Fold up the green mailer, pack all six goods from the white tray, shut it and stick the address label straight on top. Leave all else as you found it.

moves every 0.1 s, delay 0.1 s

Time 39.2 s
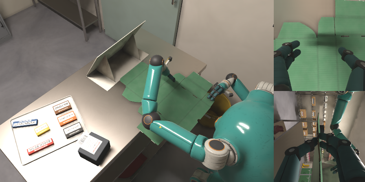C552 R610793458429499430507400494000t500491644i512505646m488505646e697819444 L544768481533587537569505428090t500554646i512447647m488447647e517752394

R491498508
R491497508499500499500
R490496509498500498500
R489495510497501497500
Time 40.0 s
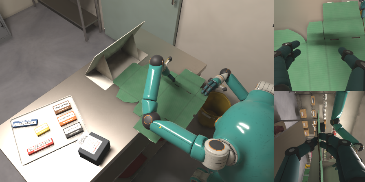C552 R601790466429500430502400499000t500491644i512505645m488505646e689819456 L544768481533587537569505428090t500554646i512447647m488447647e517752394

R487499512499501499500i500481490m500478487
R488499511
R492500507
hold
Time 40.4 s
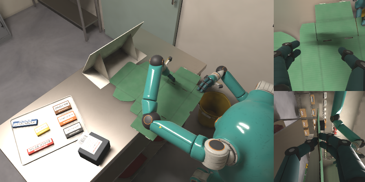C552 R596790471429499430501400499000t500491644i512505645m488505646e685818460 L544768481533587537569505428090t500554646i512447647m488447647e517752394

hold
hold
R503500498 L478498495
R505500495 L456496488
R506500494 L447495485
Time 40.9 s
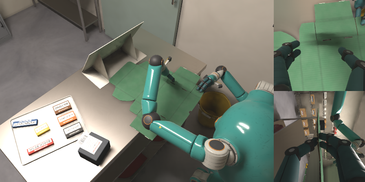C552 R597790470429499430501400500000t500491644i512505645m488505646e686819459 L538767480533587537569505428090t500554646i512447647m488447647e515751391

R506500494 L448497485500499500500t500495500i500504500m500504500
R505500496 L449499484501495501500t500494500i500510500m500510500
R503500498 L450502481502491502500t500495500i500505500m500505500
L450505479503488503500i500505500m500505500
